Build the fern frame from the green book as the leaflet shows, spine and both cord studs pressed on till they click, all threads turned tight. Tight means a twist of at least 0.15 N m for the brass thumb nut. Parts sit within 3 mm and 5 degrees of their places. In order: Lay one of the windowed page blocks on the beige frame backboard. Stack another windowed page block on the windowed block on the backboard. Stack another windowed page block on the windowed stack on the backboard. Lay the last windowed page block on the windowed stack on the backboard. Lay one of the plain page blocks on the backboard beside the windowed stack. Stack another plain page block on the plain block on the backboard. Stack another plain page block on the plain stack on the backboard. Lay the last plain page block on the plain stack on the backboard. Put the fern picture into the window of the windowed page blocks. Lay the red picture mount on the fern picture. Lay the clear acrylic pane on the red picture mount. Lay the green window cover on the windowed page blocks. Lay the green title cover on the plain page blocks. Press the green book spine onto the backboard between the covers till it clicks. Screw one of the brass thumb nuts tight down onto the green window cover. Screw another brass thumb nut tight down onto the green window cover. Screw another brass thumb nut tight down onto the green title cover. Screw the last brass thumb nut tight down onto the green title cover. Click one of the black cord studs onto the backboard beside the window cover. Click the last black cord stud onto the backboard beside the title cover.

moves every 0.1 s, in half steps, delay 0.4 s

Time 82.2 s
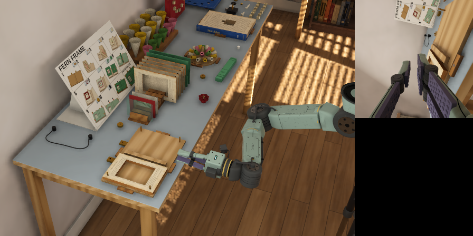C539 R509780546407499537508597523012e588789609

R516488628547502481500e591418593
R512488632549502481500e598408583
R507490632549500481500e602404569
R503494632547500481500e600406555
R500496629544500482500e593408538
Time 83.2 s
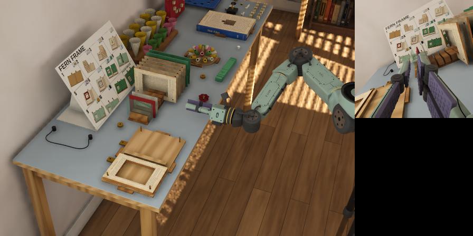C539 R517774611407500537534540585012e629749652

R483498567522500491500e508466493
R473500542512500494500
R461498530505500498500
R456498521
R453502519
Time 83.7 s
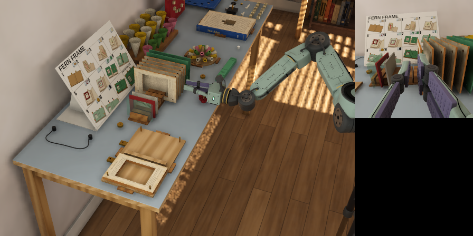C539 R515773640407500537537505593012e644733653

R457502515
R464500514
R479498507
R492500503
hold
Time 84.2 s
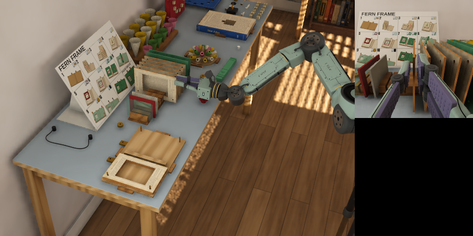C539 R504773648407500537537500593012e637733652

hold
R502500501500502500488
hold
R500500500
hold
hold
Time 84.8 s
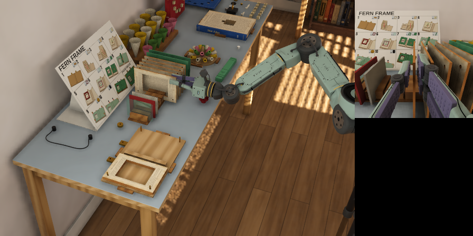C539 R501773649407500537537500593012e635734652

hold
hold
hold
R500496500
R503478499
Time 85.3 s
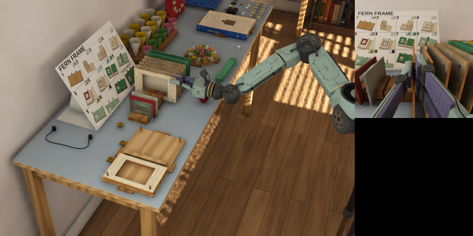C539 R501773649407500538538500593003e635734651

R507452499
R518424495e531452495
R530408488e552466503
R546406482e570490512
R554416480e573496511
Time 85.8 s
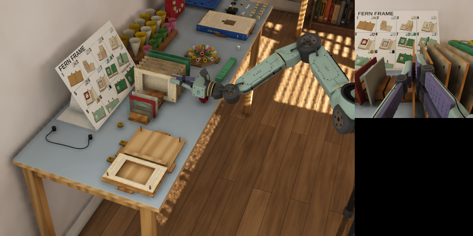C539 R501772649407500538538501593003e635733651

R549434481502498501500e559500506
R536454486e542504505
R517478493e521508503
hold
R500500500
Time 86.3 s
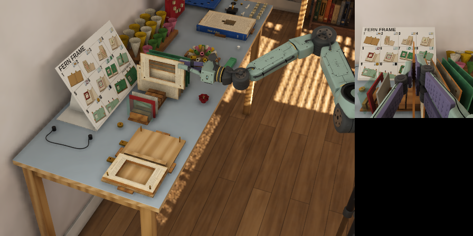C539 R510750646407501538538501593003e649725652

hold
hold
hold
R496502480491500505500
R490504455483500507500
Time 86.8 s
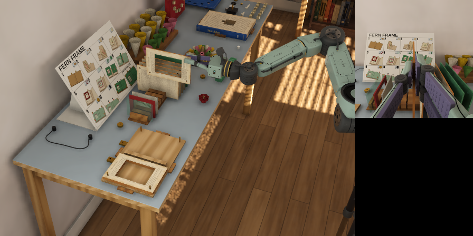C539 R515744644407500537537500593003e655726652

R481506424472500511500
R478508403462500515500
R474510388456500518500
R472512378453500519500e395564487
R471512377453500519500
R473514376453500519500
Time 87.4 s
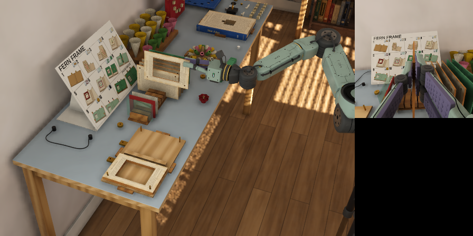C539 R512745633407500537536516592003e645732653

R473522376451500519500
R474530383453500519500
R474538383455500520500e399574433
R473546385456500518500
R474554392458500518500
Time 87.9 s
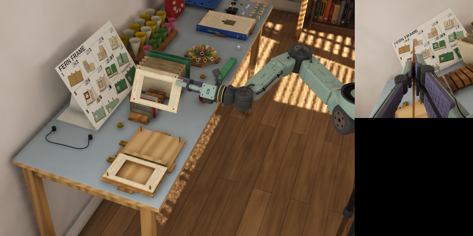C539 R506748604407500537531555578003e623747649

R476566393456498517500
R479572401461498517500
R480574404464500516500e456568417
R481572411467500513500e464558418
R482566418468500511500e475554423
